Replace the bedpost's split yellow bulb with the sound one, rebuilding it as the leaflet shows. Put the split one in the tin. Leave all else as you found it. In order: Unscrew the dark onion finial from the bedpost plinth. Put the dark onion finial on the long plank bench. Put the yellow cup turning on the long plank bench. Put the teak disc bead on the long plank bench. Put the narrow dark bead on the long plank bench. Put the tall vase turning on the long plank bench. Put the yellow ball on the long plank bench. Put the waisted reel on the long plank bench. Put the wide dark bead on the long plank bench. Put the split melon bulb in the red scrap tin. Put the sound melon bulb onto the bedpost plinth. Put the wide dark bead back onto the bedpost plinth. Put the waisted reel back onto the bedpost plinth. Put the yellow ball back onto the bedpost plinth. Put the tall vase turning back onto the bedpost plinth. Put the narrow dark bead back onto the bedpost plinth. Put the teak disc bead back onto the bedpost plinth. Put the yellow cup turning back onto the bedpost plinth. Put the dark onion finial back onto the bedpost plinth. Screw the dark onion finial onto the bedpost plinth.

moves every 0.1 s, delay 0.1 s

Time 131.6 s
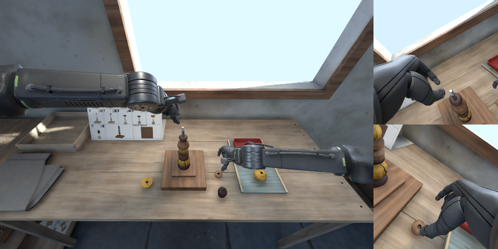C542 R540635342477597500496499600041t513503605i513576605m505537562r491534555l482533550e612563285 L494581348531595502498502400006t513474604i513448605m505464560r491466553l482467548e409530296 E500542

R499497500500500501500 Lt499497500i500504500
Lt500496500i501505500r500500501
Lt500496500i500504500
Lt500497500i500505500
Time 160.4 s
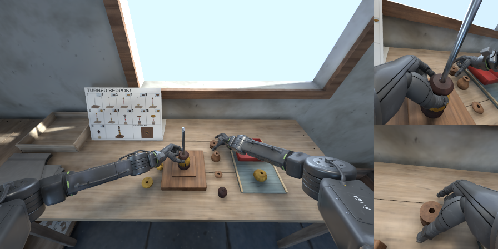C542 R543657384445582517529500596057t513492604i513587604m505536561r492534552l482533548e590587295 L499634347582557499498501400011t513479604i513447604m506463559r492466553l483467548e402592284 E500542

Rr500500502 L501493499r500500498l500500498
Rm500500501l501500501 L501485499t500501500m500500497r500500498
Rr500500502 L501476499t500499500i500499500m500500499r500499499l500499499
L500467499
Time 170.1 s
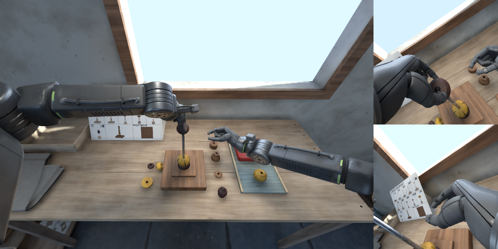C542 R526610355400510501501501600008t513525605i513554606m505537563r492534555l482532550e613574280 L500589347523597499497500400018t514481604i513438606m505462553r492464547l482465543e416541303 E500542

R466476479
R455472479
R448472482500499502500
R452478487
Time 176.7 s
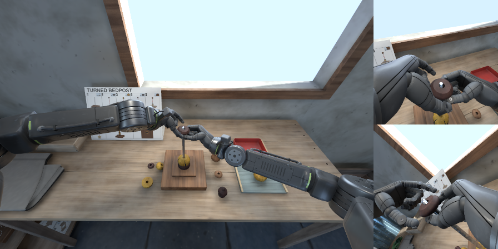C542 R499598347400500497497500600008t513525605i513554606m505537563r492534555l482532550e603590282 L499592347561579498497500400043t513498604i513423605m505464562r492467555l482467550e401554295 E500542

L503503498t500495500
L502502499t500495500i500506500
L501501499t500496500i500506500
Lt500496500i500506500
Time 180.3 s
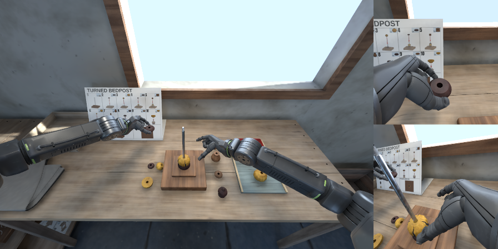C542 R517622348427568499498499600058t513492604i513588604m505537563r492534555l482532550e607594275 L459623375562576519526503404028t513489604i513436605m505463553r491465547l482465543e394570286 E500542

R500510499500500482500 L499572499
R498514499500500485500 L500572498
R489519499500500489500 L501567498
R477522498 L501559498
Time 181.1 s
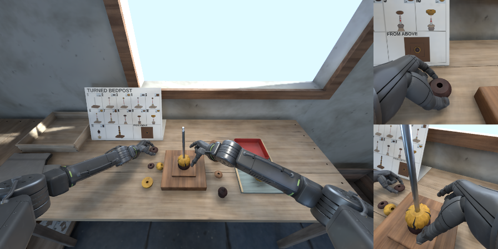C542 R507633347442582498497500600058t513492604i513588604m505537563r492534555l482532550e596600281 L458660375562576519526503404028t513489604i513436605m505463553r491465547l482465543e406592286 E500542

hold
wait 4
R501500499
R502500500
hold
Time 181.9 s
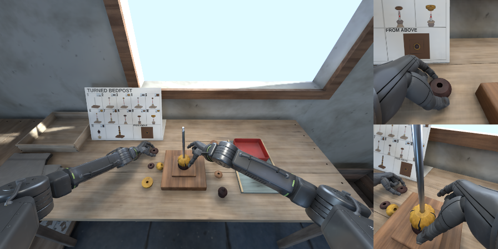C542 R506634348442581499497500600058t513492604i513588604m505537563r492534555l482532550e595601281 L458660375562576519526503404028t513489604i513436605m505463553r491465547l482465543e406593286 E500542

hold
hold
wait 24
R492508499t500507500i500491501 Lt500494500i500505499r500499500
R484517499t500512500i500485501 L500498499t500499500i500501500r500500499
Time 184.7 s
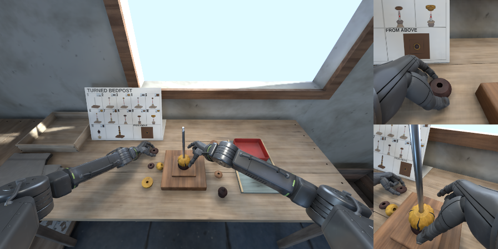C542 R506634348442581499497500600055t513493604i513585605m505537563r492534555l482532550e594601281 L458660375562576519526503404028t513489604i513435605m505463553r491465547l482465543e406593286 E500542

R483520498t500513500i500485501 L500499499t500501500i500499500r500501500
R488517498t500512500i500487500 Lt500502500i500499500r500501500
R495511498t500512500i500490500 Lt500502500i500498500
Rt500504500i500497500m500500499 L501498499t500503500i500497500r500499500
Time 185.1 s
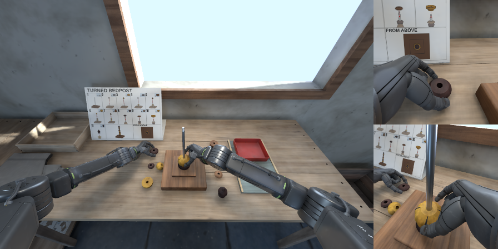C542 R502640348442581499497500600035t513506604i513570605m505537563r492534555l482532550e590604281 L458660375562576519526503404031t513492604i513434605m505463553r492466547l482465543e406593286 E500542

R499503499t501510500i501491500m500500497r500500498l500500498 Lt500507500i500491500m500501503r500500502l500501502
R499502499t500515499i501485498 Lt500507500i500490500m500501506r500500504l500501505
Rm500500497r500500498 Li500493500m500501506l500501504
Rt500517499i501484498m500500497r500500498l501500498 Lt500502500m500500505r500500502
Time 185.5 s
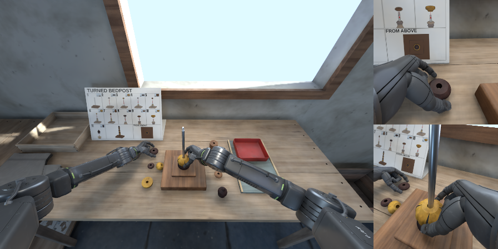C542 R501640348442581499497500600034t513506604i512570605m505537560r492534553l482532548e590605281 L458660376562576519526503404042t513498604i513424606m505464558r492466551l482466547e406593286 E500542

Rr500500498 Lm500500504r500500503l500500501
Rm500500497r500500498l501500498 Ll500500501
R500498499 Lr500500503l500500501
R500492499m500500497r500500498l500500498 Ll500500501
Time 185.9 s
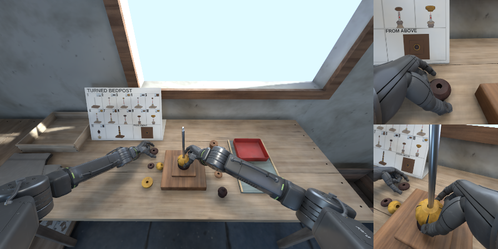C542 R501640348442581499497500600034t513507605i512570605m505537556r492534551l483533546e590605281 L458660376562576519526503404043t513499604i513423606m505464562r492466554l482467548e406593286 E500542

R501480498 Ll500500501
R501464498 Lr500500501
R501452498t503516499m500501498r500501498l500501499e506481514 Ll501500501
R500445499
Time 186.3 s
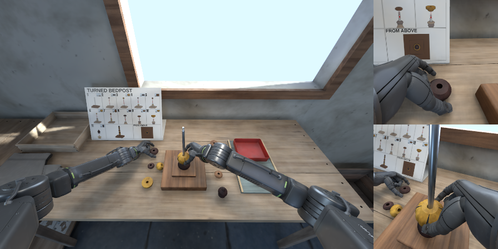C542 R502629347442582499498500600033t511507605i512569605m505537553r492535549l482533544e591602283 L458660375562576519526503404043t513499604i513423606m505464562r492466555l482467549e406592286 E500542

R500441499
R499439498 Ll500501501
R499438498r499501499l500501499
R499438498
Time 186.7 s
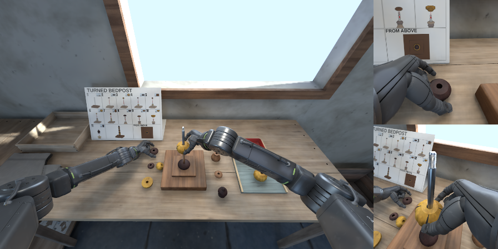C542 R502609347442582499498500600033t512507605i512569605m505538553r492535548l482534543e593594288 L458660375562576519526503404043t513499604i513423606m505464562r492466555l482468550e406592286 E500542

R500438498e499471519
R499438498e500463521
R499438498e503450522
R499437498e507439520
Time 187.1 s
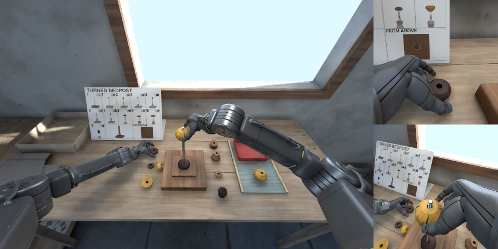C542 R502589347442581499498500600033t512508605i512569605m505538553r491536547l482534543e593583295 L458660375562576519526503404043t513499604i513423606m505464562r492466555l482468550e405592286 E500542

R506441499500501500500e511440513
R517451503500503500500t502517498i502484498l500501500e514452504
R531468507500505500500t499497500i499506501m500499510r500498508l501498507e521465493
R544486511500508500500i499509502e529480483
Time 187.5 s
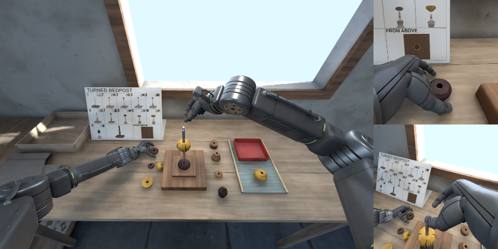C542 R508575349442582501501500600015t513520604i513559605m505536558r491534551l482533547e598566297 L458660375562576519526503404043t513499604i513423606m505464562r492466555l482468550e406592286 E500542

R545498511500509500500t499493501e527491481
R531502507r500500502l500500501e519497486
R515502503l500500501
hold
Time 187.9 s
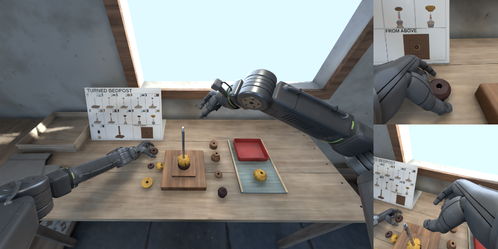C542 R517575352442582505508500600023t512515604i513564605m505537563r491534555l482532550e605563292 L458660375562576519526503404043t513499604i513423606m505464562r492466555l482468550e405592286 E500542

hold
hold
Rt500499500i500502500m500500501
Rt500493501i502509501m499501512
Rt500486501i503518500m499516532
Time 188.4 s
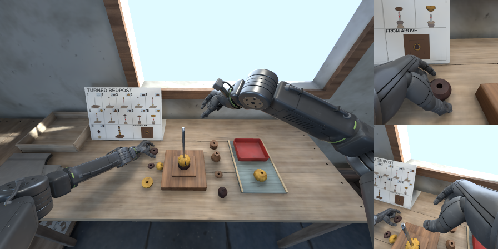C542 R517575352443582505508500600026t512513605i513567606m505536566r491534555l482532551e605563292 L458660375562576519526503404043t513499604i513423606m505464562r492466555l482468550e406592286 E500542

Rt500480499i505519499m499542539
Rt501484499i505516498m501549528
Rt500488498i504508499m501532511
Ri502504499m501516500
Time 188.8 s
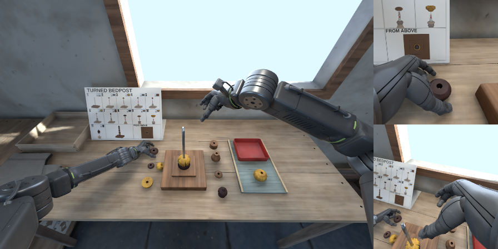C542 R517575352443582505508500600080t513492604i519588605m505582606r491534555l482532551e605563292 L458660375562576519526503404043t513499604i513423606m505464562r492466555l482468550e406592286 E500542

Rt500497499m500507499
Rt500501500i500499500m500503499
R501505498t500501500m500501500
R501514498500499500500
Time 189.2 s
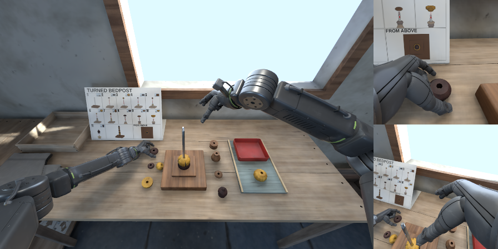C542 R517575352443582505508500600081t513491604i519586605m505588605r491534555l482532551e605563292 L458660375562576519526503404043t513499604i513423606m505464562r492466555l482468550e406592286 E500542

R502531497500498500500
R503548496500497500500i501503499
R504561495500497500500
R505567495500497500500
